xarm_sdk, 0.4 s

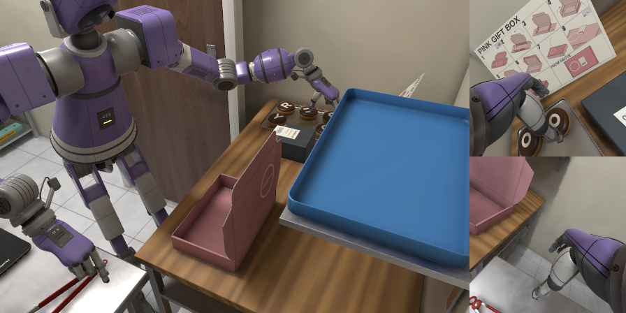R 431 -267 155, 0 0 -100, 94 34 0, 58, tips 15 -3 125, 15 97 125, 6 43 74, -10 40 66. L 375 673 107, 1 -1 -100, -96 -28 -1, 85, tips 15 3 124, 23 -97 125, 7 -97 125, -10 -40 66. Base. Camera 1008 -324 818, -60 51 -62, 68 73 -4
right.set_servo_cartesian([430.9, -267.3, 155.1, -180.0, -0.2, 110.0])
right.set_gripper_position(514)
right.move_thumb(15.3, -3.1, 124.6)
right.move_index(14.9, 96.6, 125.5)
right.move_middle(6.1, 43.2, 74.3)
right.move_ring(-10.1, 39.8, 66.0)
left.set_servo_cartesian([374.5, 672.9, 107.5, -179.7, -0.5, -73.5])
left.set_gripper_position(751)
left.move_thumb(15.1, 2.8, 124.2)
left.move_index(23.5, -97.0, 125.0)
left.move_middle(6.5, -97.0, 125.4)
left.move_ring(-10.1, -40.3, 65.6)
base.move(0.0, 0.0, 0.0)

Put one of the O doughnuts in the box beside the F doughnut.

right.set_servo_cartesian([430.8, -267.5, 154.9, -179.9, -0.2, 110.0])
right.set_gripper_position(510)
right.move_thumb(15.2, -2.2, 124.9)
right.move_index(15.2, 95.7, 125.7)
right.move_middle(6.1, 43.2, 74.4)
right.move_ring(-10.2, 40.2, 65.3)
left.set_servo_cartesian([375.0, 694.0, 82.9, -179.8, -0.1, -75.3])
left.set_gripper_position(753)
left.move_index(23.5, -97.1, 125.0)
left.move_middle(6.7, -96.8, 125.4)
left.move_ring(-10.1, -40.2, 65.1)
base.move(0.0, -0.1, 0.0)
